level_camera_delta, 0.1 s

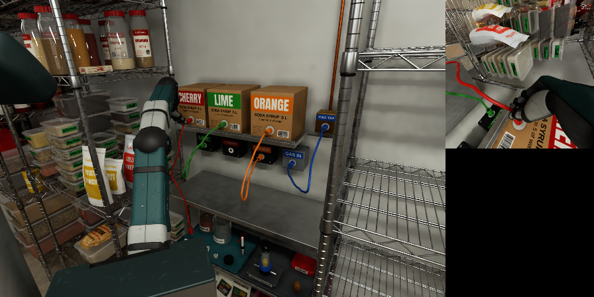R -199 297 1113, 53 73 43, -75 16 64, 1, tips 16 35 126, 25 51 126, 6 52 123. Base. Camera 1513, -2 37 93, 100 4 0

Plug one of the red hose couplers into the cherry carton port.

R506500503501500499499t499514496i498494498m500500500 B500500500
